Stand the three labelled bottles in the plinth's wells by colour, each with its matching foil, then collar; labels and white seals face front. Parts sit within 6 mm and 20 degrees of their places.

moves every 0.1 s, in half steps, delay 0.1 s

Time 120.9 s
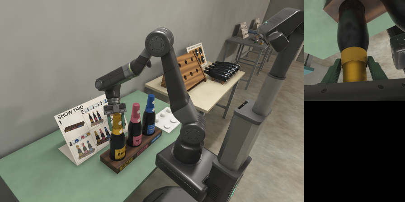C531 R470661443521580444593501536056e512544445

R502500501503500499520
hold
hold
hold
R502498501500500500500
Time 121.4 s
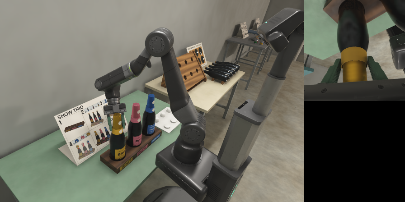C531 R470661443522581445593500536056e512544445

hold
hold
hold
R503478499502498501534
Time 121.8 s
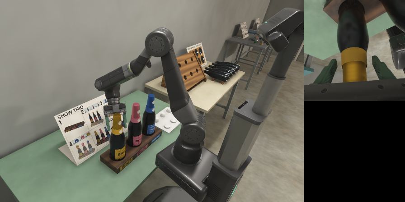C531 R470661443522581445593500536076e512544445

R504454500505498502500
R506428501509496504500
R512408503511492505500
R522400505515490507500
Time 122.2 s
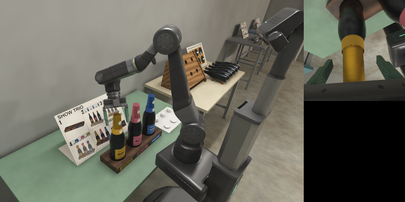C531 R470651443521583448593500538094e520540442

R535404509518488508500
R554416516520486509500
R572430524522486510500
R585448530522486510500
